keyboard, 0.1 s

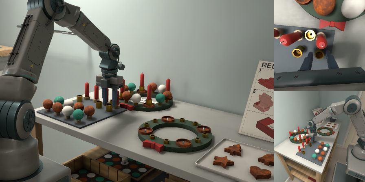R -103 445 1337, 1 100 1, 89 0 -46, 36. Base. Camera 491, 1 28 96, 100 -3 0

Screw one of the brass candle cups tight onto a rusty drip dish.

> f3
